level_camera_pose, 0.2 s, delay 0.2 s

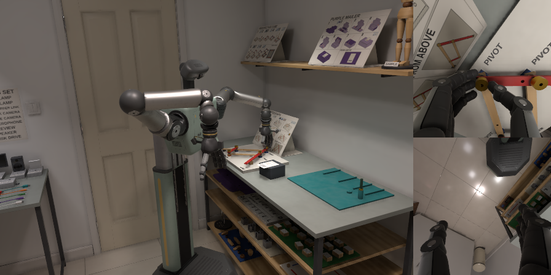R -6 505 1292, 0 100 0, 52 1 86, 126, tips 0 -75 145, 23 74 147, 0 74 147, -23 74 147. L 391 728 2294, 0 100 0, -61 0 -79, 20, tips 0 19 144, 23 -16 145, 0 -19 146, -23 -16 145. Base. Camera 800, -1 27 96, 100 5 0
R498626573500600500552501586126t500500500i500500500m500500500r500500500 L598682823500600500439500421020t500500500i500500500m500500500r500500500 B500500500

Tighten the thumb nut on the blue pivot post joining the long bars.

L598682824500600500403500478005t500489496i500503499m500508498r500503499
